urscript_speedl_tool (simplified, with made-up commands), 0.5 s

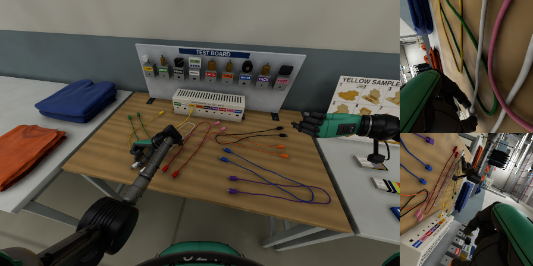R 360 339 376, -30 38 88, -94 6 -34, 25, tips 15 19 125, 15 75 126, 6 43 74, -10 40 66, -21 39 59. L -277 555 344, -50 60 -62, 74 -7 -67, 3, tips 15 -34 123, 16 -60 125, 6 -44 73, -10 -40 65, -21 -39 59. Base. Head 0 43. Camera 569, 0 73 69, 100 0 0

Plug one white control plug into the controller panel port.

right: speedl(in_tool([0.000, 0.000, 0.000, 0.00, 0.00, 0.00]), a=5)
right: rq_move(188)
right: set_thumb([0.000, 0.000, 0.000])
right: set_index([0.000, 0.000, 0.000])
right: set_middle([0.000, 0.000, 0.000])
right: set_ring([0.000, 0.000, 0.000])
right: set_little([0.000, 0.000, 0.000])
left: speedl(in_tool([-0.014, 0.001, -0.011, 0.00, 0.00, 0.00]), a=5)
left: rq_move(255)
left: set_thumb([0.006, -0.042, -0.018])
left: set_index([0.008, 0.041, -0.020])
left: set_middle([0.001, 0.000, -0.010])
left: set_ring([0.000, 0.000, -0.009])
left: set_little([0.000, -0.001, -0.006])
set_base([0.000, 0.000, 0.000])
set_head([0.00, 0.00])
